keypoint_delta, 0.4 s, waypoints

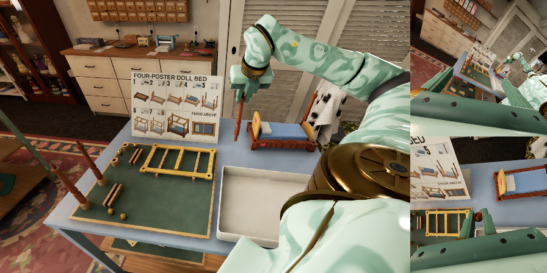R 124 271 519, -3 91 41, 100 1 5, 18. L -479 177 -198, 21 14 97, 92 -36 -15, 110. Base. Head -48 40. Camera 545, 0 64 77, 100 0 0

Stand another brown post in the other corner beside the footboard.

R639492517553500505516500490 L500500500 B500500500
